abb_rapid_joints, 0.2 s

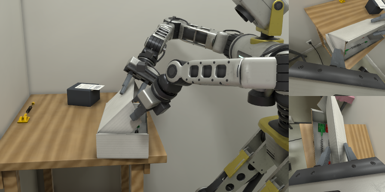R joints 105 44 -104 116 -105 45 -16, 482 -52 148, 47 49 -74, 85 -2 52, 44. L joints 115 60 -117 120 -97 37 21, 480 143 144, 51 -49 -71, -70 -71 -1, 0. Torso joints 288. Base. Camera 562 1063 485, -11 -95 -29, -99 11 1
T_ROB_R: MoveAbsJ [105.1,44.3,-103.6,116.4,-104.5,45.1,-16.0], vmax, fine, tool0;
T_ROB_R: g_MoveTo 44.3;
T_ROB_L: MoveAbsJ [114.8,60.1,-117.0,120.4,-97.4,36.5,20.7], vmax, fine, tool0;
T_ROB_L: g_MoveTo 0.0;
Set_torso [287.7];
Set_base [0.0,0.0,0.0];

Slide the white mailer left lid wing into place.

T_ROB_R: MoveAbsJ [105.9,43.9,-102.7,113.9,-98.5,45.3,-20.6], vmax, fine, tool0;
T_ROB_R: g_MoveTo 43.7;
T_ROB_L: MoveAbsJ [114.8,60.0,-117.7,121.8,-102.0,36.6,26.5], vmax, fine, tool0;
T_ROB_L: g_MoveTo 0.2;
Set_base [0.1,-0.1,0.0];
